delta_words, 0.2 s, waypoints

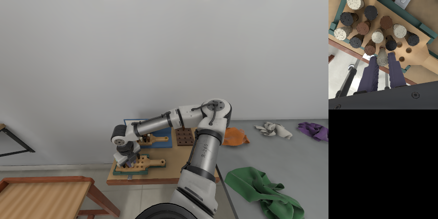R -169 568 290, 1 100 1, 69 -1 72, 17. Base. Camera 647, 0 60 80, 100 0 0

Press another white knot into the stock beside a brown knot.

R right 1 down 11 close 17
